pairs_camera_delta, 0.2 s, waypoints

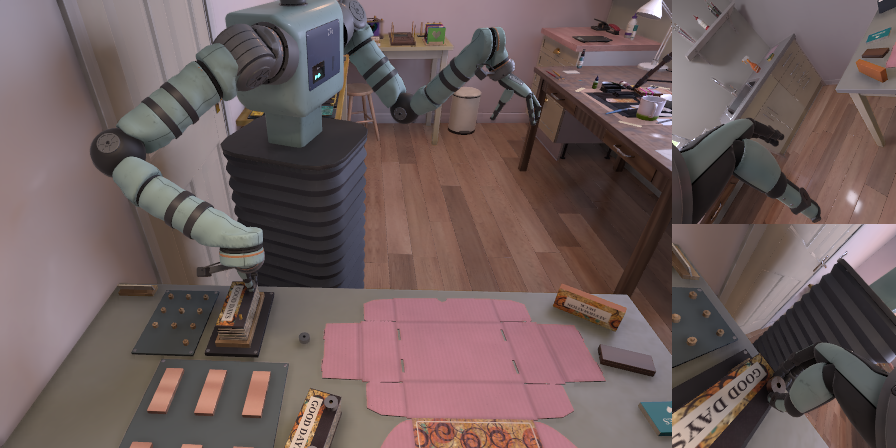R -187 131 915, 2 83 56, -11 -56 82, 15, tips 12 26 104, 20 54 105, 5 53 105. L 467 -277 1095, 2 82 57, -92 -21 34, 81, tips 13 10 103, 18 -89 104, 3 -90 105. Base. Camera 1519, -3 -82 -57

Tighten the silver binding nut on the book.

R: position x=-1 y=+0 z=+0 rotation rx=+0.8 ry=+21.8 rz=+15.0 grip=-15 thumb thumb_x=+2 thumb_y=+12 thumb_z=-4 index index_x=-1 index_y=-7 index_z=-2 middle middle_x=+0 middle_y=-5 middle_z=-2 | L: position x=+0 y=+0 z=+0 | base forward=+0 left=+0 turn_left=+0.0
